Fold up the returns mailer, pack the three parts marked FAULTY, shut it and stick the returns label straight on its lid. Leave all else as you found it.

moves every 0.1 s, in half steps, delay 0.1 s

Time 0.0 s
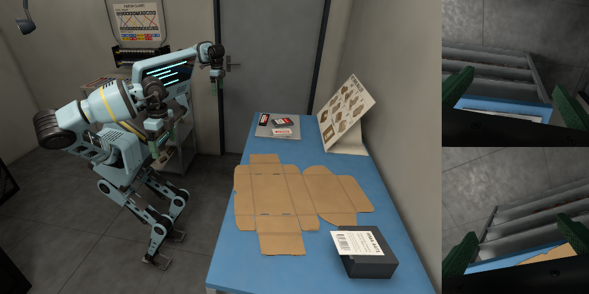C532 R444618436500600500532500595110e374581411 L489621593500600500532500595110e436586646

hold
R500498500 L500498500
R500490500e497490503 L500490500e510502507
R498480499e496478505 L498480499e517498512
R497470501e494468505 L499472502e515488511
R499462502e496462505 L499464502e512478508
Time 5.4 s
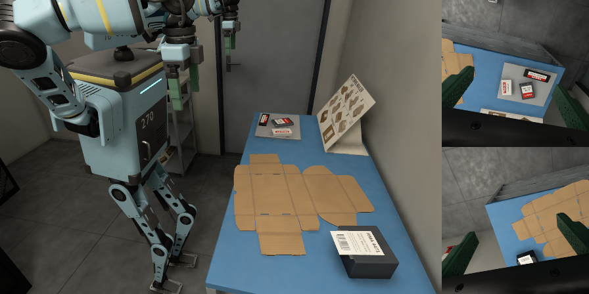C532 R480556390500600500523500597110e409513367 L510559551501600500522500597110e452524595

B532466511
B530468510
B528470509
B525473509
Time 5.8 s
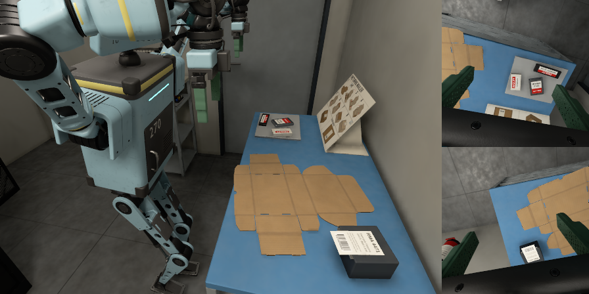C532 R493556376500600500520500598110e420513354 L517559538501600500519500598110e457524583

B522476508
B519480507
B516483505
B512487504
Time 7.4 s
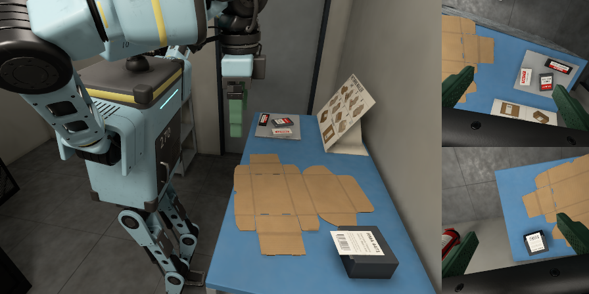C532 R506556362500600500517500599110e435513337 L525559525501600500516500599110e464524567

R496498486500502500500
R492496479499504497500
R488494471499506496500e477500493
R484492464499508496500e471500493
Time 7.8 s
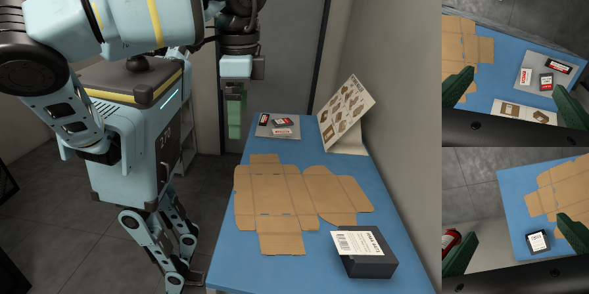C532 R505556359501600499519500598110e431514336 L525559524501600500516500599110e464524567

R480492456497510495500e468504488
R478494449497510495500e465508485
R474492442499512496500e459510483
R467496437499512496500e458514481
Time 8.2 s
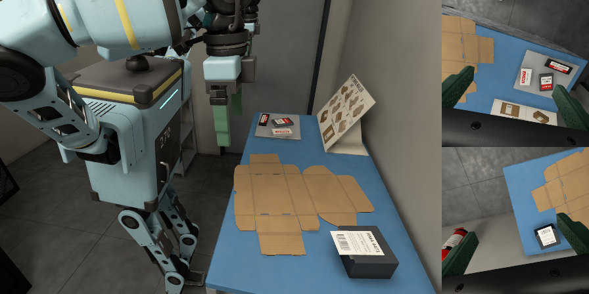C532 R501554349505600498526500597110e424515332 L525559524501600500516500599110e464524567

R462498434499514496500e452518479
R459502431499514496500e450522478
R455506428501514496500e447526475 L500500500
R453512429504514495500e447532475
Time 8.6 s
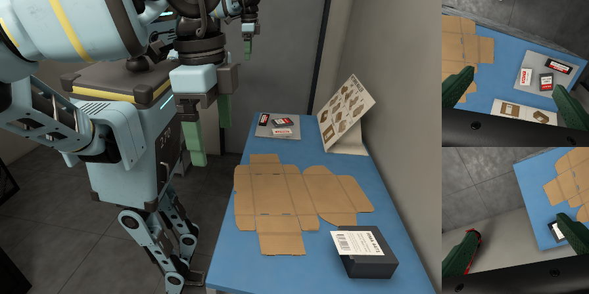C532 R494554336508600498534499594110e415519329 L525559524501600499516500599110e464524567

R450518430504512495500e448538473
R449528434505512497500e452544473
R450532438505510497500e451546475
R453542442506508500500e458552472
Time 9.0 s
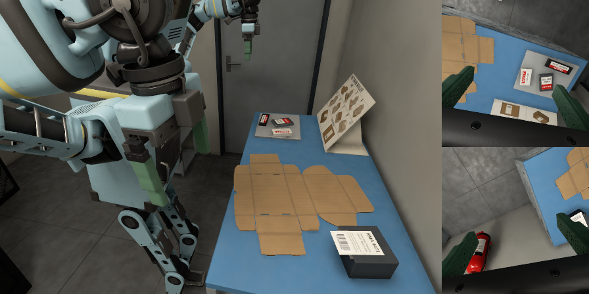C532 R483558321512599501543494590110e403527323 L525559524501600499516500599110e464524567

R458548447506508500500e463556472
R464554455508506500500
R469560463510502501500
R478564470510498501500e483566474
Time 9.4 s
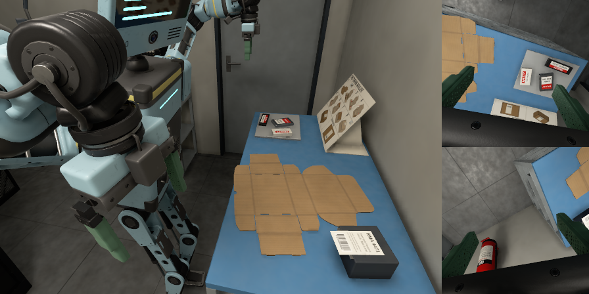C532 R473570308513599507548488587110e394543315 L525559524501600500516500599110e464524567

R486564479508496500500e492570472
R494566486508494502500e499568475
R502564494506492502500e507564477
R510562501505488504500e515562478
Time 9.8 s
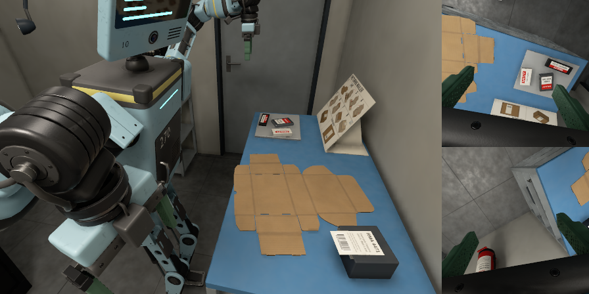C532 R470582304513598513545482587110e392555311 L525559524501600499516500599110e464524567

R519556508505486504500e523556480
R523552513503488503500e529552482
R528546517503488503500e534546483
R533536521502486501500e536540486
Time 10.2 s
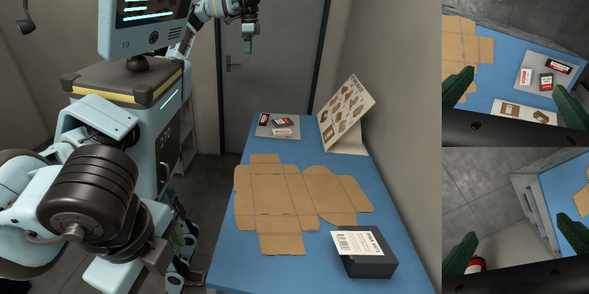C532 R474595306509598518537480591110e397567306 L525559524501600500516500599110e464524567

R535534523501486503500e541532488
R536528526499486502500e543528488
R536522526497486501500e543520490
R536516526493486502500e542514494
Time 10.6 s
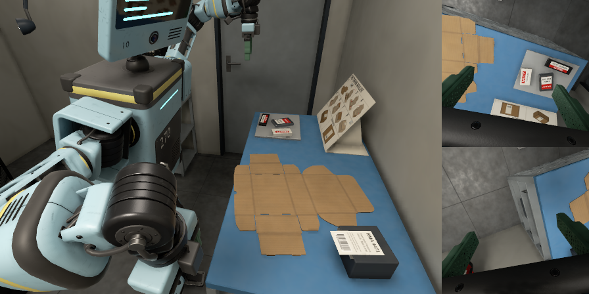C532 R481603311506598520528479594110e406575303 L525559524501600500516500599110e464524567

R534512525493486502500
R533508523493488502500
R529504521491488501500e537502497
R528502519491488501500e534494498
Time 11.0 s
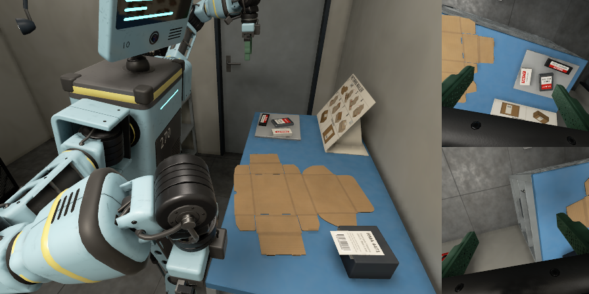C532 R490606317502599514517485597110e418578302 L525559524501600500516500599110e464524567

R524498516490490499500e527492500
R522498515491490501500e527492500
R519496514491492501500e525490501
R517494512492494500500e525490501
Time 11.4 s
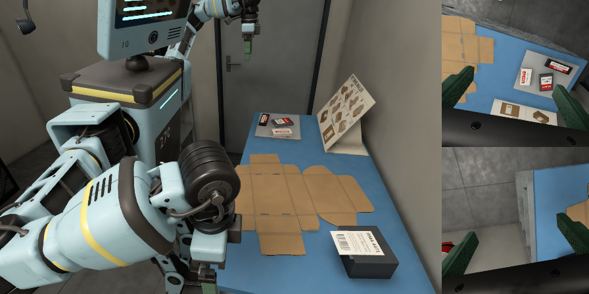C532 R495605321500600507509493599110e424575302 L525559524501600500516500599110e464524567

R514496509492494500500e518490501
R511496505494494500500
R509492505494496500500
R505500504496498501500
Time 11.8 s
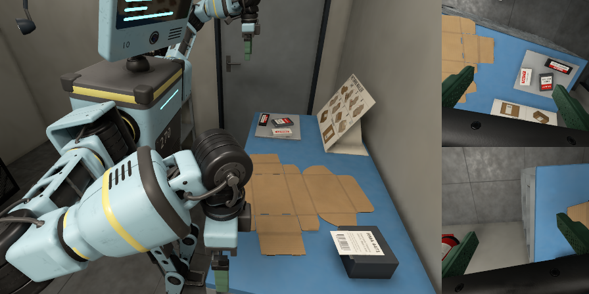C532 R498604322500600502505498600110e428574303 L525559524501600499516500599110e464524567

R503500503
R502498501500498500500
R500500500
hold
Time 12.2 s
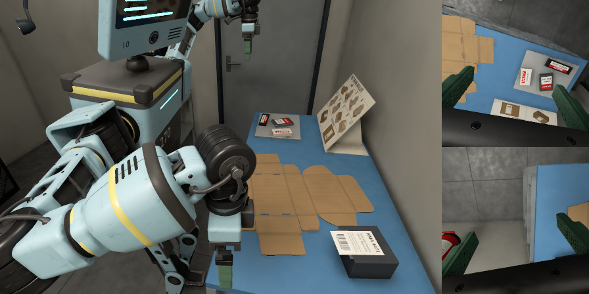C532 R498604323500600500503500600110e428574303 L525559524501600500516500599110e464524567

hold
hold
R502506507500500500460 L501526490480474504460
R504512516500500500460 L505550478460446508460
R506516523500500500460 L506558473447428515460
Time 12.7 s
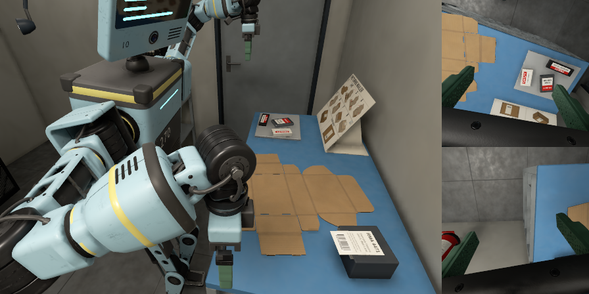C532 R498604323500600500503500600102e428574303 L525561523500600494508506599103e464526569

R507518525500500500460 L506556466442422520460
R506522527500500500460 L505548462442420526460
R508526530500500500460 L508538461442420532460
R510528530500500500460 L510528461442424539460
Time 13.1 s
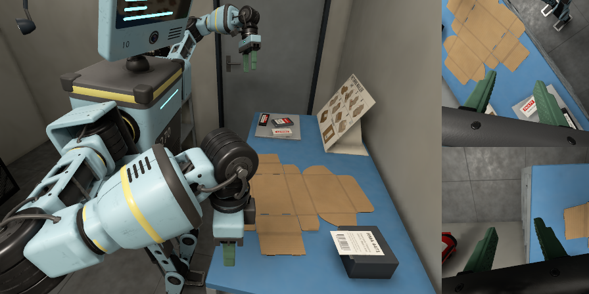C532 R500609329500600500503500600037e431575303 L527574515502586449444544571039e461545583

R509526532500500500470 L513522464442428545469e482580536
R508524530 L514516469448436545500e485576529
R508522528e512496502 L514512475455444545500
R506522523 L515510478458452541500
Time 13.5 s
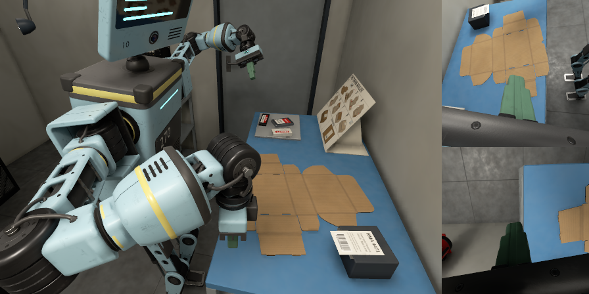C532 R501614335500600500503500600000e433575303 L530578509510563423410539520000e458558589

R506518521 L514508481462458541500
R506516521 L513506485465462539500
R506518521 L514506488464462541500
R505522525 L521510488457456552500
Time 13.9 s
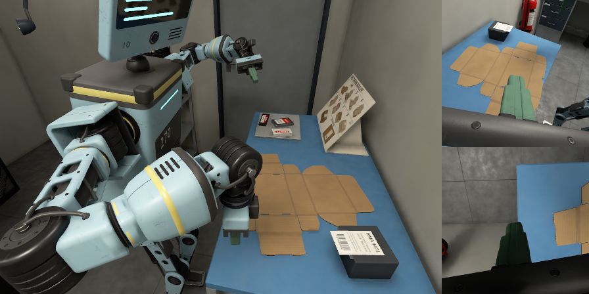C532 R503619340500600500503500600000e436575304 L533580505521543412402508481000e455568591

R508526530 L525514487449452564500
R510528535498500499500 L528520492445450571500
R508528534 L528524492444452573500
R508526534 L526528491444456573500
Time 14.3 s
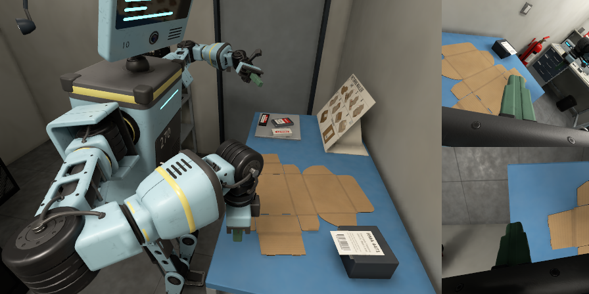C532 R504624347500600500503500600000e440576305 L538583502537523410423454456000e452565591

R509528532 L526534491445458575500
R509528532 L524542491447460578500
R509526532 L520548489447464576500
R508524530 L514546488453468569500
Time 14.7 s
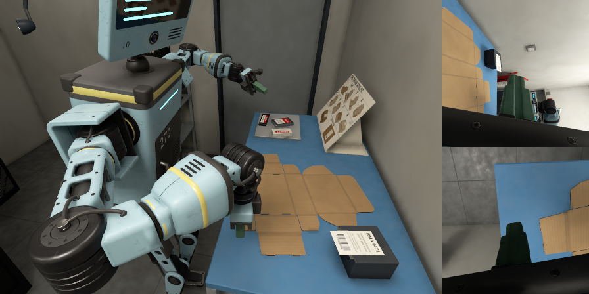C532 R506630354500600500503500600000e446577306 L544591500555514418479407470000e453569592

R507522525501500498500 L509544486460472561500
R506520523 L505548483465474560500
R505522525 L502556480463474566500
R508524530e524500511 L497566476461472574500
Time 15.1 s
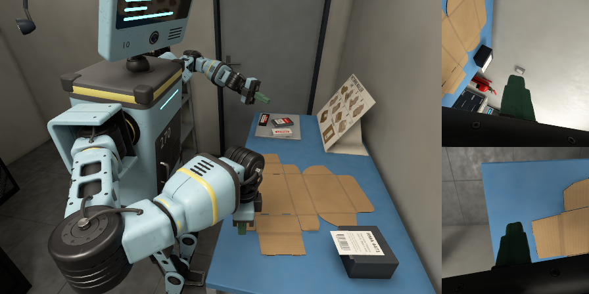C532 R507635360500600500503500600000e451579308 L546601497565519426531405503000e457578592

R509526532 L490574470461468580500
R509526532 L482582463463466587500
R507532531 L473590458466464590500
R509526532 L469582459473464586500
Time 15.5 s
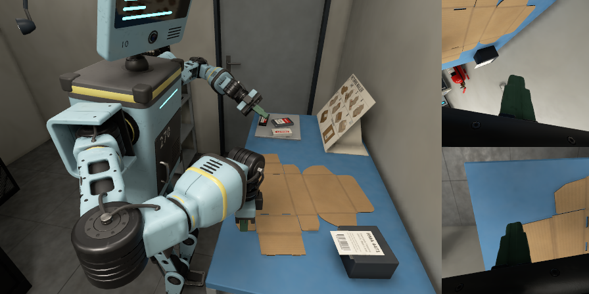C532 R509641367500600500503500600000e457580311 L544617491564538433574445539000e465587589

R508526534 L477552474485478554500
R508528534
R509528532
R507526531
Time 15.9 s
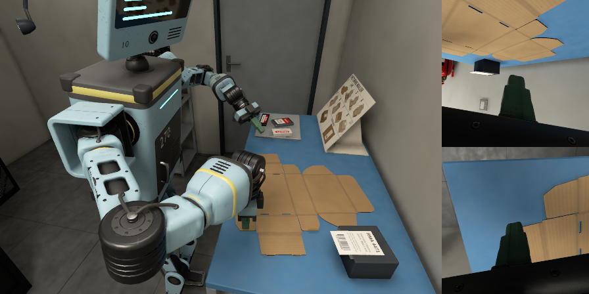C532 R511647375500600500503500600000e465584315 L540629485556554437580484557000e471595586

R506524529
R507522525 L501500498
R506518521
R505512516
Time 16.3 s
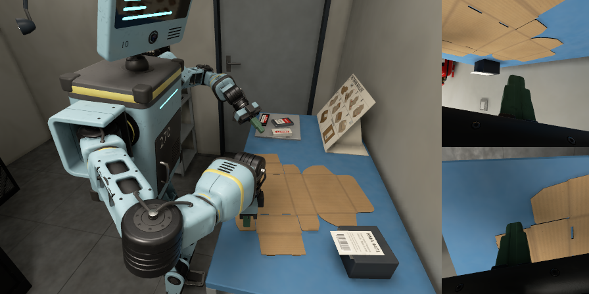C532 R512652380500600500503500600000e468586318 L540629485556554437580483557000e471595586

R501506509
R499502504
hold
R500500500
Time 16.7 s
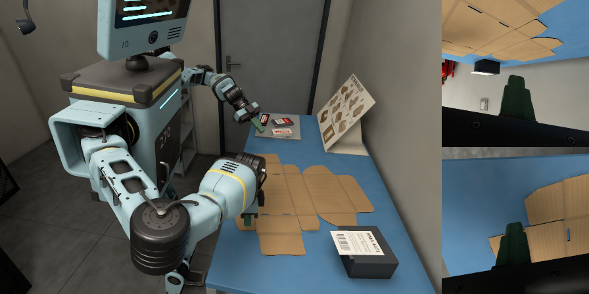C532 R513654382500600500503500600000e470587320 L540629485556554437580483557000e471595586

hold
L500502500499498504500
L497510495498494512500
L495520488495490522500e519506491
L491530482494484534500e529508486
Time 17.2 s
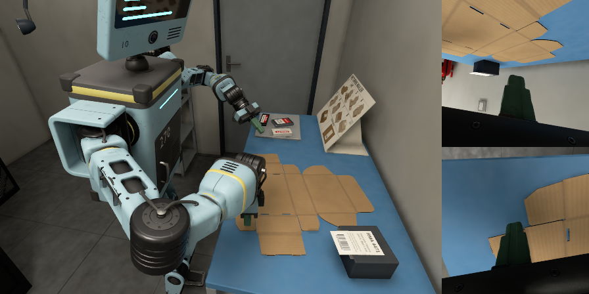C532 R513654382500600500503500600000e470587320 L539631484554557438579489560000e473596585

L486538479493480542500e538512480
Re502494501 L479546475495478551500e546514474
L471550472499474556500e554510467
L464548474508472557500e560502462
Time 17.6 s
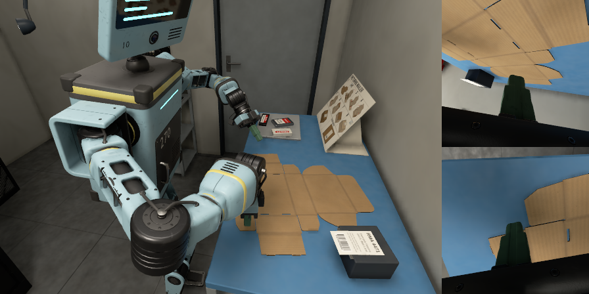C532 R513654382500600500503500600000e470587319 L536638480544569442570514570000e480598581

L458548479514470557500e564496457
L454542486521468555500e563488452
L454536498527468548500e561480452
L457526510534468540500e557474453
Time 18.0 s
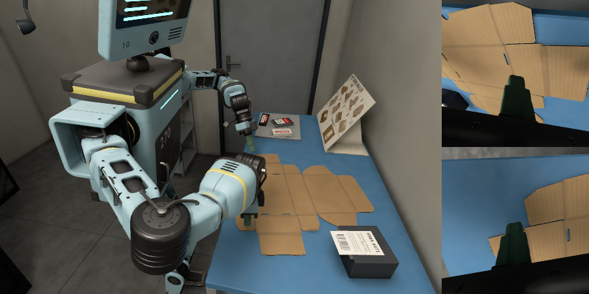C532 R513654382500600500503500600000e470586319 L527649475522588457542531585000e493597572

L463520518536470532500e552472453
L472510523535472523500e544466459
L480508525532476518500e534470464
L487500523526480510500e526474470
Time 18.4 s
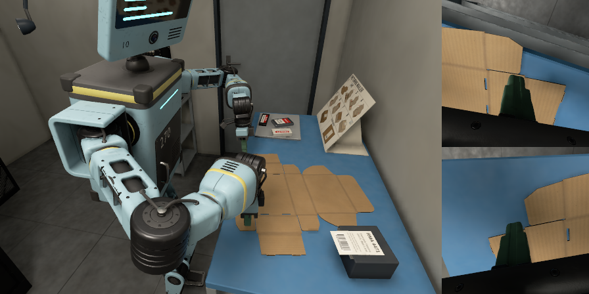C532 R513654382500600500503500600000e470586319 L519653478505599485515515598000e504591562

L490498518519486506500e517480480
L493500510511494504500
hold
L500500500
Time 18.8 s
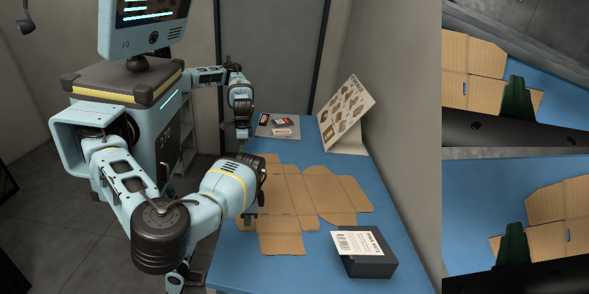C532 R513654382500600500503500600000e470586319 L517653482500600500503500600000e508587558

hold
hold
R501536503 L500536494
R503570505 L497570489
R503568505 L497568491
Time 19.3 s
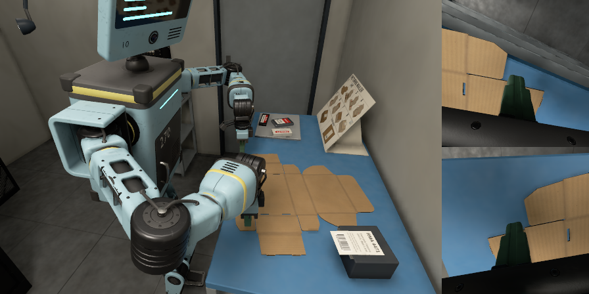C532 R513659383500600500503500600000e471590321 L517659481500600500504500600000e509591556

R503542503 L501542496
R499520502 L500520500
L498506499
R500500500
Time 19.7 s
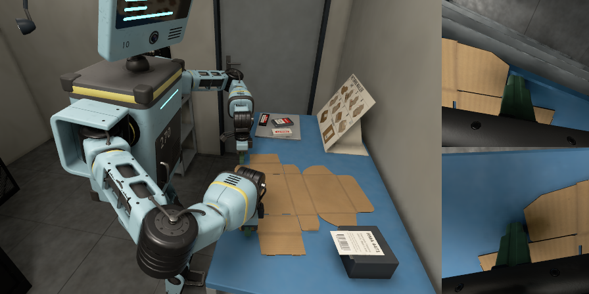C532 R513667383500600500503500600000e472593322 L517667480500600500504500600000e509594555

hold
hold
R500502500 L500504500
R500506500 L500506500
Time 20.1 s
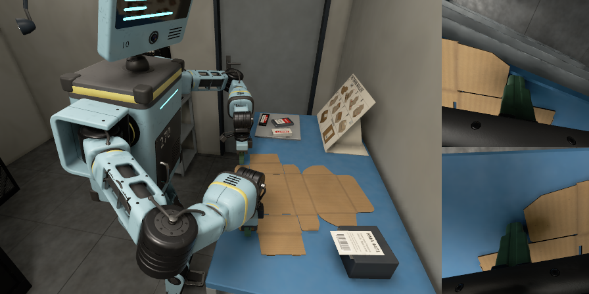C532 R514667383500600500503500600000e472593322 L517667480500600500504500600000e509594555

hold
hold
L500500500
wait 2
R500504500 L500504500
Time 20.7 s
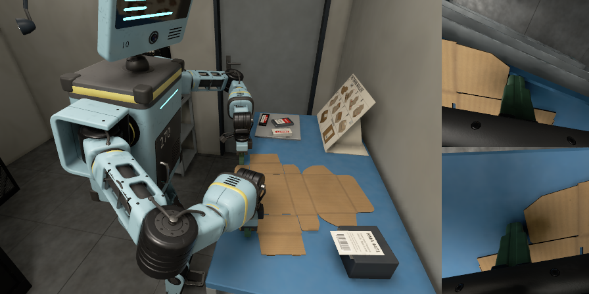C532 R513668383500600500503500600000e472594322 L517667480500600500504500600000e509595555

R500506500 L500506500
R500506500
hold
hold
R503502505 L504502495
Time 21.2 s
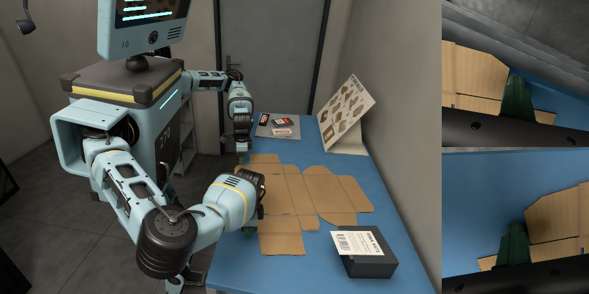C532 R514668383500600500503500600000e472594322 L517668480501600500504500600000e509595555

R504502508 L507502490
R505502512 L507502485
R505502512 L505502485
hold
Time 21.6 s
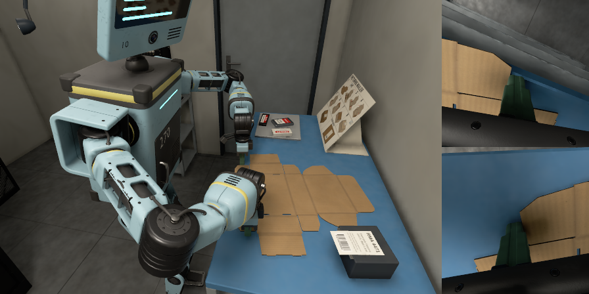C532 R514668385500600500503500600000e473594323 L517668479500600501503499600000e510595553

L504500489
L504494489
L504486489e505488497
L502478488
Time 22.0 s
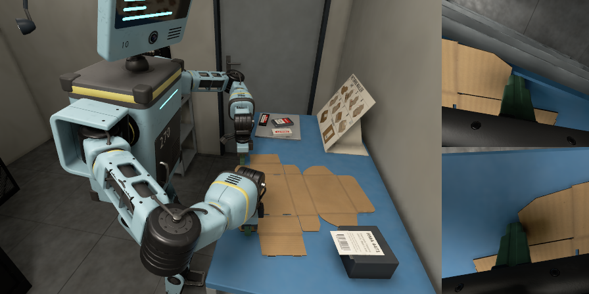C532 R514668385500600499504501600000e473594323 L518668479500600502503498600000e510595552

L500474485
L500468481
L499464475
R501502509503500499500 L499466462
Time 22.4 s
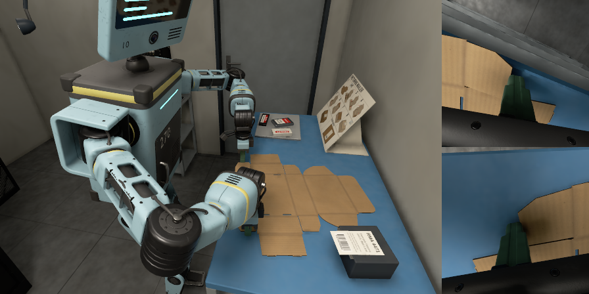C532 R514668385500600499503501600000e473594323 L518662478500600502503498600000e511592552

L499470449
L500482433
L498498420
L499510422e526508429
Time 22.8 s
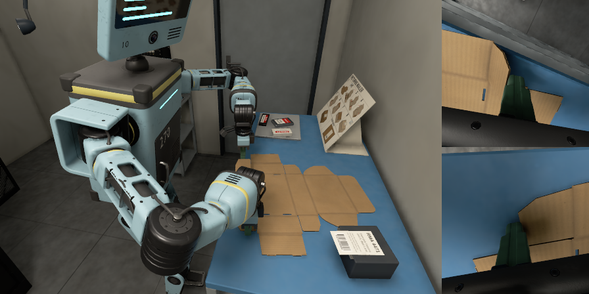C532 R514668385500600499504501600000e474594323 L517655467500600501503499600000e517591540

L498518430e521508433
L499534448
L498546460
L498544479
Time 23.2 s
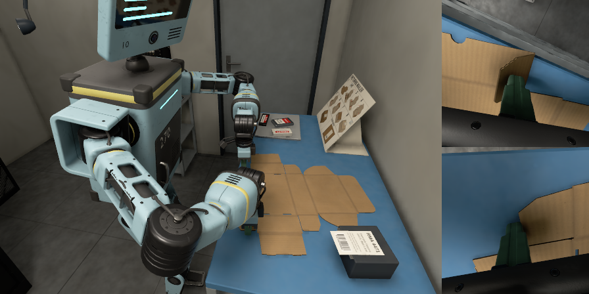C532 R514668385500600500504500600000e473594323 L517661453500600500504500600000e520595527

L500536494
R502502507 L500520500
R501500509 L500512500
R501494509
